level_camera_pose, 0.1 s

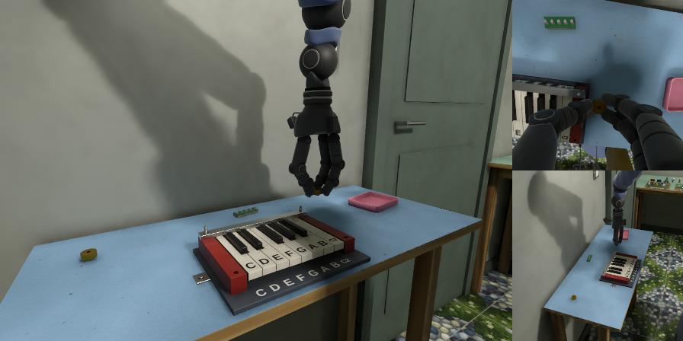R 133 152 571, 1 100 0, 84 -1 55, 12, tips 0 -19 176, 15 15 177, -15 17 178. Base. Camera 1047, 0 20 98, 100 1 0
R533538393501600500584499555012t500500500i500500500m500500500 B500500500

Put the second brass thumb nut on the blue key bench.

R535538394502600500599498515000t500510496i500493498m500491497
